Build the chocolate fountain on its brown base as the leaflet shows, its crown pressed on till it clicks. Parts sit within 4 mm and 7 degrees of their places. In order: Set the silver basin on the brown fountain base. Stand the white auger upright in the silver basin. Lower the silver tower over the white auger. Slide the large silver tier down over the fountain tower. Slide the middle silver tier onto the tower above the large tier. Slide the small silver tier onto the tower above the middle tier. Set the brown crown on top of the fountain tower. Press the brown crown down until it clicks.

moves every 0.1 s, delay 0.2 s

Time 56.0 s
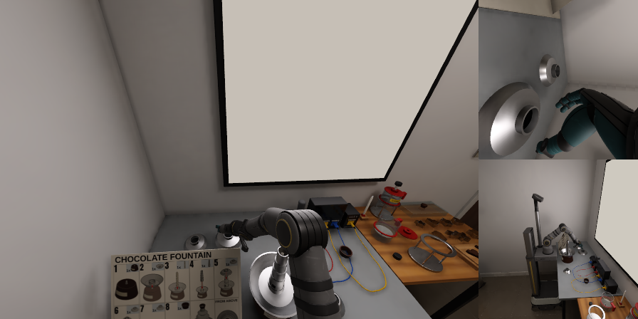C528 R486675388507577564401501510064t512501604i518577606m504578605e534578312

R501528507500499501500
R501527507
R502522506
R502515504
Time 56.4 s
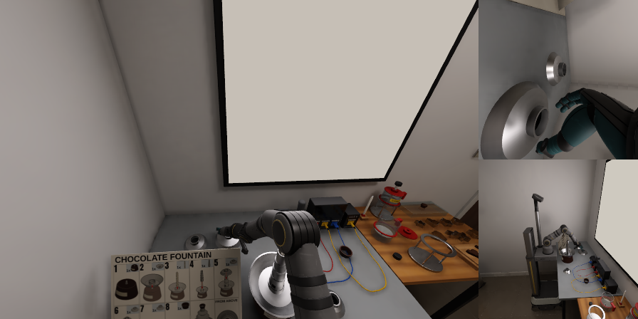C528 R486683390506577564400500510064t512501604i518577606m504578605e533584316

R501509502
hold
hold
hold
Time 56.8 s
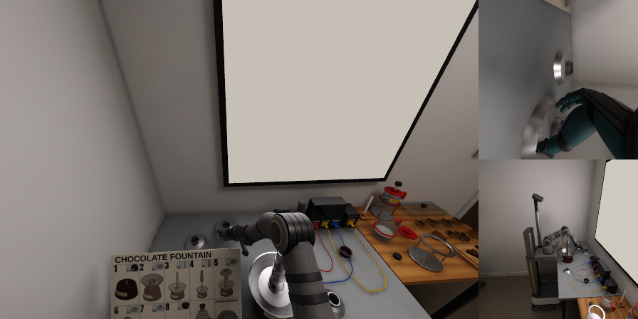C528 R486687390506577564400500509064t512501604i518577606m504578605e533587318

hold
R499498502
R495492508498502499500
R488480518496506499500
R481463530495513498500
